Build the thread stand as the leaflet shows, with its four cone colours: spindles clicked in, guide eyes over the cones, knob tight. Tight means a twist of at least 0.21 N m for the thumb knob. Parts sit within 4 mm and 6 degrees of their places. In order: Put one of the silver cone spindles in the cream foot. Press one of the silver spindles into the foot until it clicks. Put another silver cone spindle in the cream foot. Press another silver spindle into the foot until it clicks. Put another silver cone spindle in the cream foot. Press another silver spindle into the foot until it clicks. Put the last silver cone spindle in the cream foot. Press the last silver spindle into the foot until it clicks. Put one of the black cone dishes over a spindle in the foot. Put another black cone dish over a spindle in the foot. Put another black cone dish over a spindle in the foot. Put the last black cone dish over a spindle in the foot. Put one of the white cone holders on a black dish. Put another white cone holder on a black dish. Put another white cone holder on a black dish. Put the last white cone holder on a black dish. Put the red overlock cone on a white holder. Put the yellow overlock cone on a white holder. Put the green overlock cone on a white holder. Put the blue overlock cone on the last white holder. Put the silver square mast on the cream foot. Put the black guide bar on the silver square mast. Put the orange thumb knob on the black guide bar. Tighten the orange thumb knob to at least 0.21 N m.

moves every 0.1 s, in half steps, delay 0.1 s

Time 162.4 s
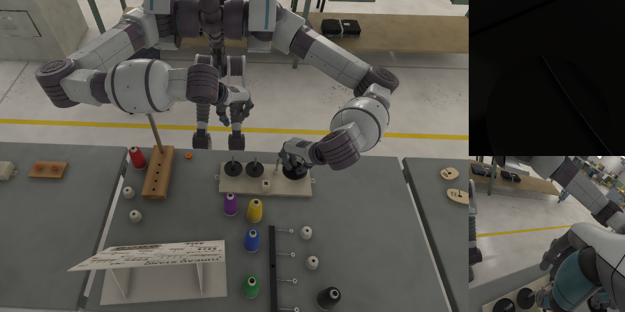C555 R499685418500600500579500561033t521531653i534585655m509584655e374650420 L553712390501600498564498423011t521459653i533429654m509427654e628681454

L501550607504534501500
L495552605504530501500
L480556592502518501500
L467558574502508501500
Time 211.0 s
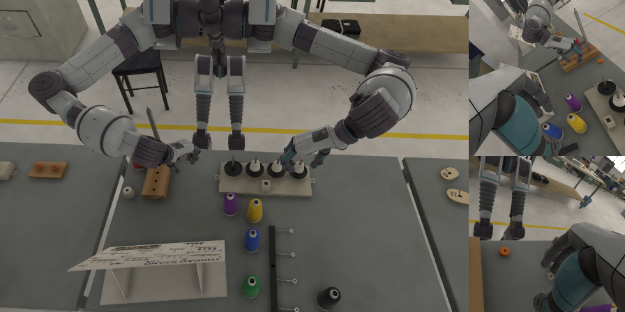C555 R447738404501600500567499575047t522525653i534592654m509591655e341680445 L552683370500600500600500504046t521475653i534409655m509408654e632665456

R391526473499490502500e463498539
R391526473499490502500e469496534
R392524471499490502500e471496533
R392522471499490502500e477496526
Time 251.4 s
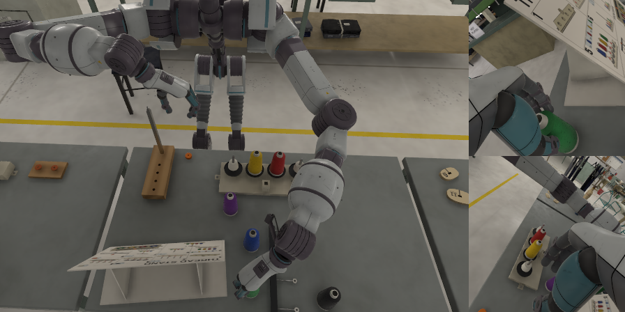C555 R454682424500600500599500487054t521521654i534595655m509595654e325645465 L516750303500600500580500561039t522472653i534414654m509412654e585689419

hold
L499498502
L499498502
hold
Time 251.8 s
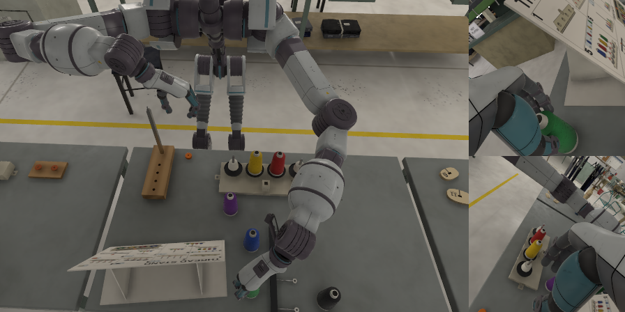C555 R454682424500600500599500487054t521521654i534595655m509595654e325645465 L515750304500600500579500561039t522472653i534414654m509412654e585689419

hold
L501476502
L502452507
L506424521
L509414540e547460517
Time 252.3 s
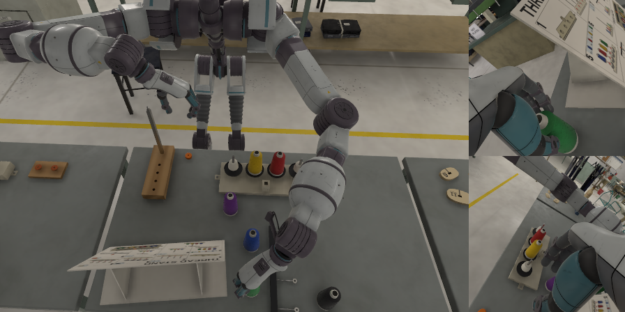C555 R454682424500600500599500487054t521521654i534595655m509595654e325645465 L516743304500600499579500561039t522472653i534414654m509412654e588686420

L511408554e558456524
L513410560502502501500t499489498m500505499e556462528
L515416567502510499500e552466528
L516416570502520499500e548468529
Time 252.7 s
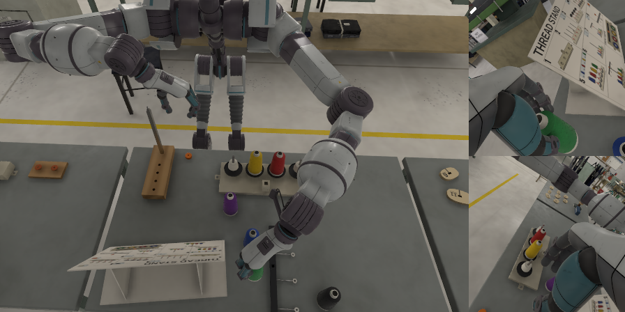C555 R454682425500600500599500487054t521521654i534595655m509595654e325645465 L518725316500600499580500560039t521472653i534414654m509412654e600677425

L515418574502528501500e542472527
L514422577502532501500e538476526
L510430585502532501500e537478528
L506438590504532501500e534484527
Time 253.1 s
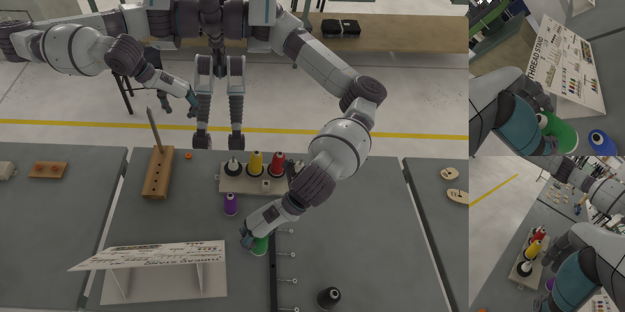C555 R454682424500600500599500487054t521521654i534595655m509595654e325645465 L521708331501600499590500543039t520472653i534414654m509412654e610672432

L502450595504532499500e533486529
L496464601504532499500e531492528
L489476605502532501500e534496533
L486490609502532501500
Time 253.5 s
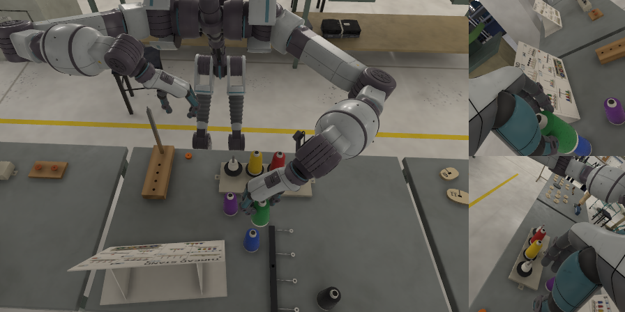C555 R454682424500600500599500487054t521521654i534595655m509595654e325645465 L521699352501600499598500522039t520472653i534414654m509412654e617670439

L482504607504530499500
L476514606504532499500
L473524603504532501500t502490499i499505499e518510522
L471530602504532501500
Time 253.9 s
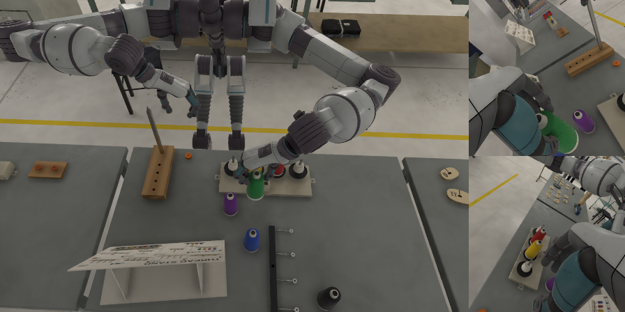C555 R454682424500600500599500487054t521521654i534595655m509595654e325645465 L517700374501600499600499500039t520472653i534414654m509412654e622672444

L471534602502532501500
L469536601502532501500
L467536601502532499500e507518511
L466534598504530499500e503512505
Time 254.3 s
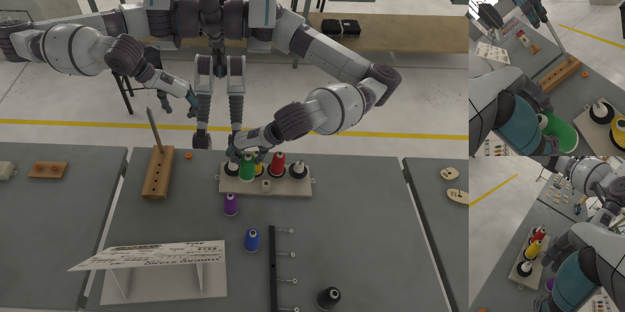C555 R454682424500600500599500487054t521521654i534595655m509595654e325645465 L511707395501600498597499477039t522472653i534414654m509412654e625676448

L464532596504524501500e501512504
L464530591502518501500e501514504
L464522575502510501500e498512499
L469512553
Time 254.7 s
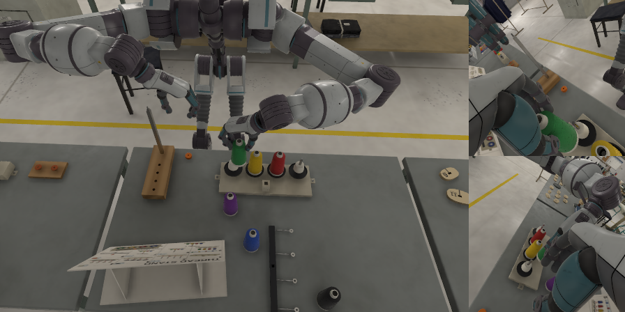C555 R454682424500600500599500487054t521521654i534595655m509595654e325645465 L504713414501600499593499462039t522472653i534414654m509412654e625678448

L479506527t500489498
hold
hold
hold
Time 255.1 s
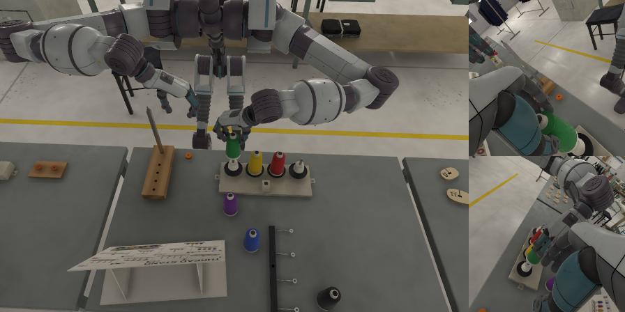C555 R454682424500600500599500487054t521521654i534595655m509595654e325645465 L500714419501600500592499462039t521472653i534414654m509412654e624679448

L500516500
L499536498
L499556498
L501562498
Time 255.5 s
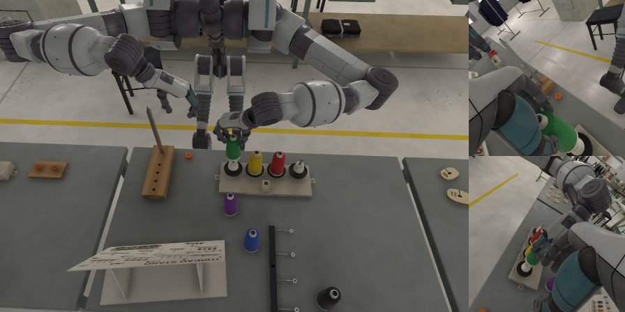C555 R454682425500600500599500487054t521521654i534595655m509595654e325645465 L500719419501600500592499462039t521472653i534414654m509412654e624682448

L500556500e501518509
L500544500e502512507
L500536500e501510504
L500538500
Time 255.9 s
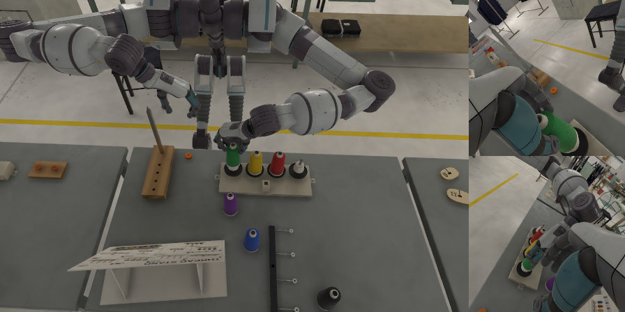C555 R454682424500600500599500487054t521521654i534595655m509595654e325645465 L500730419501600500592499462039t521472653i534414654m509412654e624685450

L500538500
L500536500
L500528500
L500518500
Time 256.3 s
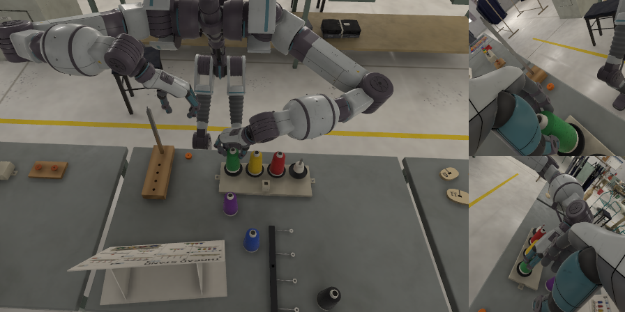C555 R454682424500600500599500487054t521521654i534595655m509595654e325645465 L500738419501600500592499462039t521472653i534414654m509412654e624689451

L500508500
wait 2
Lt500495499i500503499m500503499
L500502500t501500500i500501500m500501500
Lt500501500i500499500m500499500
hold
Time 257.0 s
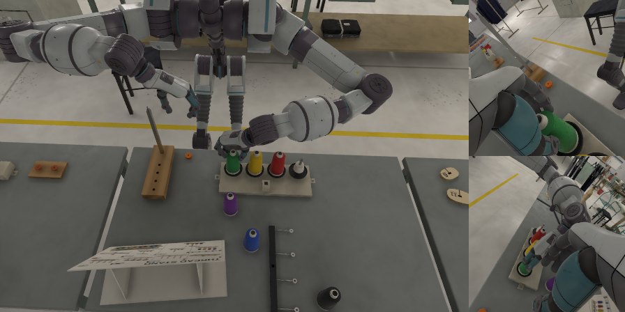C555 R454682424500600500599500487054t521521654i534595655m509595654e325645465 L500739419501600500592499462042t521474653i534413654m509411654e624689451

Lt500501500i500498500m500498500
hold
Lt500505500i500494500m500494500
Lt500505500i500494500
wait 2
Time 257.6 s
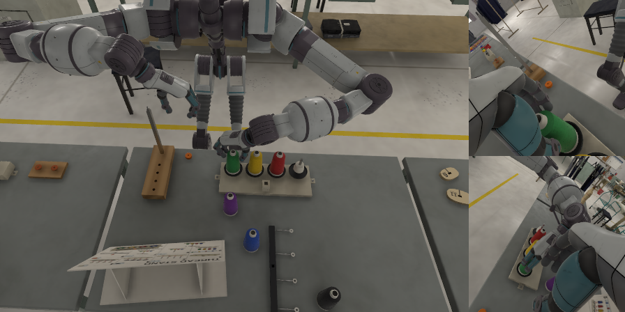C555 R454682424500600500599500487054t521521654i534595655m509595654e325645465 L500740419501600500592499462054t521479653i534406654m509405654e624689451

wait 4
L500488500t500501500i500498500m500499500
L500470500
L500446500
L500430494e498468487
